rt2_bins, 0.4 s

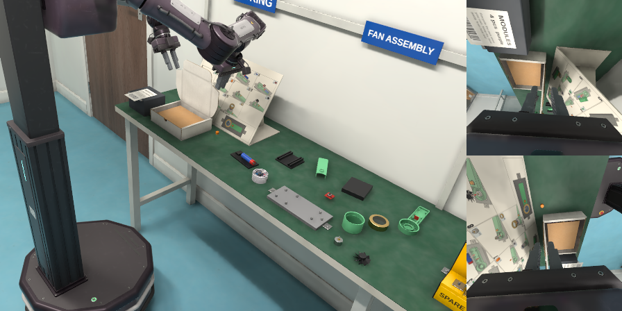R 537 -134 212, 0 35 -94, -100 0 0, 14. L 535 161 191, 0 -58 -82, 100 1 0, 26. Base. Camera -482 -1191 829, 62 58 -53, 72 -69 9

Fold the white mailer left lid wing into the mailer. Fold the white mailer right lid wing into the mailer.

0 128 130 123 128 128 128 223 128 125 124 128 128 128 196 128 128 128
